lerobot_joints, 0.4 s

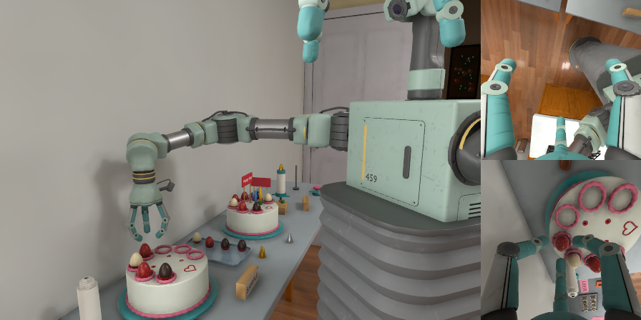R joints 92 45 -101 71 -115 97 81, 584 -366 163, 0 0 -100, -9 100 0, 43, tips 0 -30 146, 25 15 147, -25 15 147. L joints 150 39 -108 89 -104 146 -98, 382 245 582, 0 0 -100, 0 -100 0, 142, tips 0 82 147, 71 -41 147, -71 -41 147. Torso joints 456. Base. Camera 580 512 522, -29 -94 -18, -95 30 -2
{"right_j1.pos": 91.9, "right_j2.pos": 45.4, "right_j3.pos": -101.5, "right_j4.pos": 71.1, "right_j5.pos": -114.8, "right_j6.pos": 96.7, "right_j7.pos": 80.6, "right_grip.pos": 30, "right_thumb_x.pos": 0.0, "right_thumb_y.pos": -29.9, "right_thumb_z.pos": 146.0, "right_index_x.pos": 25.4, "right_index_y.pos": 14.5, "right_index_z.pos": 146.6, "right_middle_x.pos": -24.9, "right_middle_y.pos": 14.5, "right_middle_z.pos": 146.6, "left_j1.pos": 149.5, "left_j2.pos": 39.3, "left_j3.pos": -108.2, "left_j4.pos": 88.6, "left_j5.pos": -103.7, "left_j6.pos": 146.3, "left_j7.pos": -97.9, "left_grip.pos": 100, "left_thumb_x.pos": 0.0, "left_thumb_y.pos": 82.0, "left_thumb_z.pos": 146.6, "left_index_x.pos": 71.1, "left_index_y.pos": -41.0, "left_index_z.pos": 146.5, "left_middle_x.pos": -71.1, "left_middle_y.pos": -41.0, "left_middle_z.pos": 146.5, "t1.pos": 456.2, "forward.pos": 0.0, "left.pos": 0.0, "turn_left.pos": 0.0}

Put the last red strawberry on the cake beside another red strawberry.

{"right_j1.pos": 92.9, "right_j2.pos": 61.7, "right_j3.pos": -102.9, "right_j4.pos": 87.2, "right_j5.pos": -117.0, "right_j6.pos": 95.3, "right_j7.pos": 77.5, "right_grip.pos": 36, "right_thumb_x.pos": 0.0, "right_thumb_y.pos": -32.9, "right_thumb_z.pos": 147.0, "right_index_x.pos": 29.1, "right_index_y.pos": 16.1, "right_index_z.pos": 146.5, "right_middle_x.pos": -28.8, "right_middle_y.pos": 16.6, "right_middle_z.pos": 146.5, "left_j1.pos": 149.5, "left_j2.pos": 39.3, "left_j3.pos": -108.2, "left_j4.pos": 88.5, "left_j5.pos": -103.7, "left_j6.pos": 146.3, "left_j7.pos": -97.9, "left_grip.pos": 100, "left_thumb_x.pos": 0.0, "left_thumb_y.pos": 82.0, "left_thumb_z.pos": 146.6, "left_index_x.pos": 71.1, "left_index_y.pos": -41.1, "left_index_z.pos": 146.5, "left_middle_x.pos": -71.1, "left_middle_y.pos": -41.0, "left_middle_z.pos": 146.5, "t1.pos": 456.1, "forward.pos": 0.1, "left.pos": 0.2, "turn_left.pos": 0.0}
